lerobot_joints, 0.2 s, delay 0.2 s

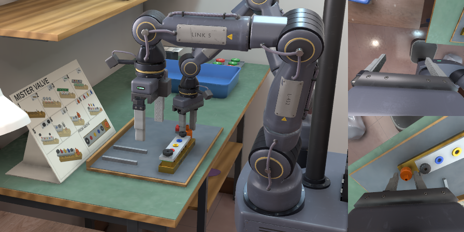R joints 13 27 10 112 -35 46 -135, 417 -250 877, 0 0 -100, 38 92 0, 42. L joints -4 -7 -12 95 -21 90 -8, 327 361 1135, 0 0 -100, 0 -100 0, 110. Torso joints 493. Base. Camera -96 1501 1630, 29 -89 -36, -95 -31 2
{"right_j1.pos": 12.9, "right_j2.pos": 26.6, "right_j3.pos": 10.5, "right_j4.pos": 112.0, "right_j5.pos": -35.1, "right_j6.pos": 46.1, "right_j7.pos": -135.3, "right_grip.pos": 38, "left_j1.pos": -4.4, "left_j2.pos": -7.5, "left_j3.pos": -11.6, "left_j4.pos": 94.6, "left_j5.pos": -21.4, "left_j6.pos": 90.1, "left_j7.pos": -7.6, "left_grip.pos": 100, "t1.pos": 493.3, "forward.pos": 0.0, "left.pos": 0.0, "turn_left.pos": 0.0}

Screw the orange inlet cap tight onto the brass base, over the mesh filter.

{"right_j1.pos": 18.0, "right_j2.pos": 27.2, "right_j3.pos": 16.7, "right_j4.pos": 112.0, "right_j5.pos": -38.3, "right_j6.pos": 47.6, "right_j7.pos": -162.3, "right_grip.pos": 22, "left_j1.pos": -4.4, "left_j2.pos": -7.5, "left_j3.pos": -11.5, "left_j4.pos": 94.7, "left_j5.pos": -21.4, "left_j6.pos": 90.1, "left_j7.pos": -7.6, "left_grip.pos": 100, "t1.pos": 493.3, "forward.pos": -0.1, "left.pos": -0.1, "turn_left.pos": 0.0}
